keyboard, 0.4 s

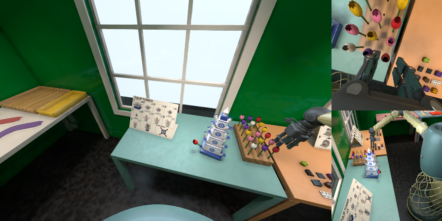R 698 576 427, 1 99 11, 97 2 -23, 44. Base. Camera 794, 0 61 79, 100 0 0

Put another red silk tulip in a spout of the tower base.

> d1 f15
